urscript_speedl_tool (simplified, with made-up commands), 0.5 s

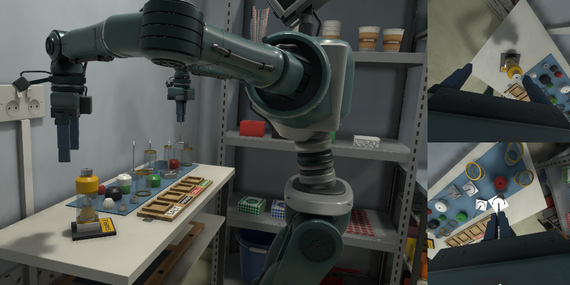R -121 153 1336, 0 100 0, 58 0 82, 5. L -295 157 709, 0 100 0, -24 0 97, 110. Base. Camera 369, 1 18 98, 100 -5 0

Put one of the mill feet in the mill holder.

right: speedl(in_tool([-0.193, -0.105, 0.070, 0.01, 0.00, -0.03]), a=5)
right: rq_move(255)
left: speedl(in_tool([0.000, 0.000, 0.000, 0.00, 0.00, 0.00]), a=5)
left: rq_move(0)
set_base([0.000, 0.000, 0.000])
